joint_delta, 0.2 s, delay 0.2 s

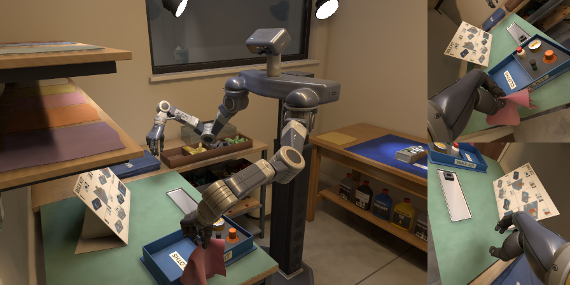R joints 75 46 -43 90 67 -99 -49, 436 -411 983, 0 0 -100, 78 62 0, 40, tips 15 19 125, 24 74 126, 6 75 126, -10 40 66, -22 39 60. L joints 32 80 -55 19 91 -98 -99, 610 339 985, 0 0 -100, -9 100 0, 0, tips 15 -31 124, 22 -47 125, 5 -46 125, -10 -43 56, -22 -42 51. Torso joints 616. Base. Camera 955 988 1576, -49 -80 -35, -85 53 -3

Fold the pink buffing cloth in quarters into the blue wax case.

R500500500500500500500501t500500500i500500500m500500500r500500500l500500500 L501500500502500500502499t501484495i499506498m500505497r500500500l500500500
